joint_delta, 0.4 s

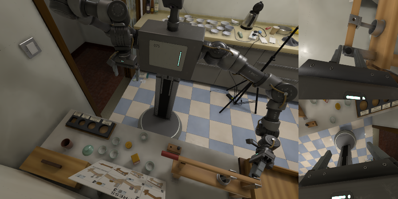R joints 134 28 -92 132 -75 41 -160, 353 -157 452, 0 0 -100, 0 -100 0, 110. L joints 57 74 -117 74 61 21 5, 559 551 224, 89 -45 0, 0 0 -100, 36. Torso joints 796. Base. Camera 832 119 924, -60 -19 -78, -31 95 1

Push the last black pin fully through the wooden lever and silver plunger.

R501500501501500500501500 L493520496530507500486499 B500500500
